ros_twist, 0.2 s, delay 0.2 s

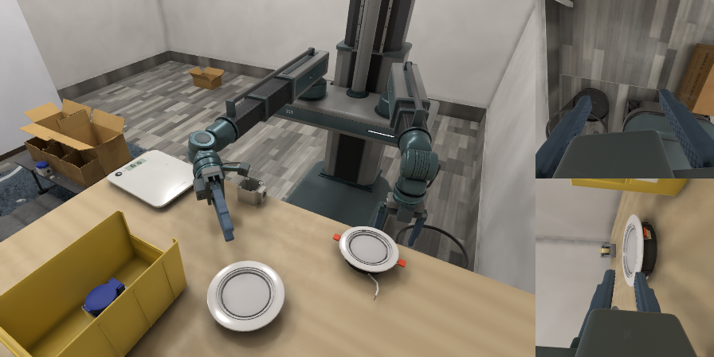R 864 20 807, 62 75 -22, -13 -17 -98, 22. L 536 301 621, 0 0 -100, 26 -97 0, 80. Camera 1187 304 1262, -68 -40 -61, -50 86 -1

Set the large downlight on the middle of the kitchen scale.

right_twist: {linear: {x: 0.002, y: -0.001, z: -0.004}, angular: {x: 0.00, y: 0.00, z: 0.00}}
right_gripper: {position: 0.022}
left_twist: {linear: {x: 0.003, y: 0.000, z: 0.001}, angular: {x: 0.00, y: 0.00, z: 0.00}}
left_gripper: {position: 0.080}
